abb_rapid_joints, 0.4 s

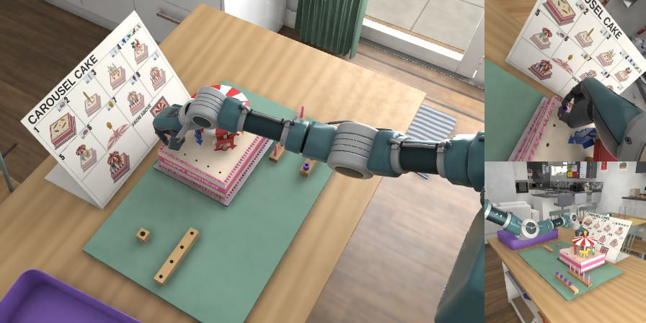R joints 53 5 -23 45 11 -56 15, 773 -111 108, 4 -1 -100, 100 0 4, 3, tips 15 34 124, 15 61 125, 7 44 66, -10 42 59, -22 40 54. Torso joints 785. Base. Camera 225 450 1143, 29 -48 -82, -86 -52 0
MoveAbsJ [53.0,4.8,-23.0,44.6,11.1,-55.9,15.0], vmax, fine, tool0;
g_MoveTo 3.0;
Set_thumb [15.0,34.3,123.9];
Set_index [15.5,60.9,125.1];
Set_middle [6.7,43.7,65.9];
Set_ring [-9.9,41.8,59.0];
Set_little [-21.8,40.3,53.5];
Set_torso [785.4];
Set_base [0.0,0.0,0.0];

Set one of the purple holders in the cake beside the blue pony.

MoveAbsJ [52.9,4.5,-23.0,43.0,11.0,-54.3,14.9], vmax, fine, tool0;
g_MoveTo 0.0;
Set_thumb [15.3,37.9,122.9];
Set_index [15.6,56.9,124.0];
Set_middle [6.6,44.3,65.5];
Set_ring [-10.0,41.8,59.0];
Set_little [-21.6,40.2,53.6];
Set_base [-0.1,0.1,0.0];
